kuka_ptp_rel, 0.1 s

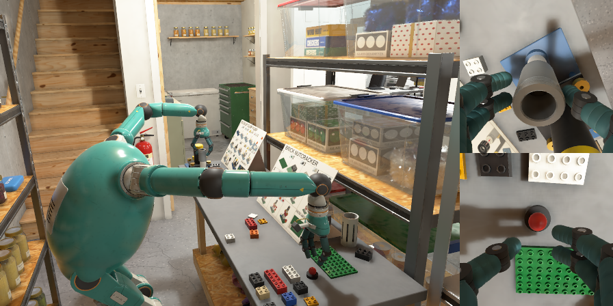R joints 95 98 -82 50 110 -85 -109, 457 -688 69, 1 1 -100, 12 99 1, 30, tips 0 -24 146, 12 23 147, -12 23 146. L joints 137 78 -109 81 -66 85 162, 568 346 144, -1 0 -100, -72 69 1, 48, tips 0 33 145, 12 -32 147, -12 -32 147. Torso joints 383. Base. Camera -228 -1405 683, 47 84 -27, 87 -49 -3

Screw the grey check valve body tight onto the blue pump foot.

L: GRIP(39.4)
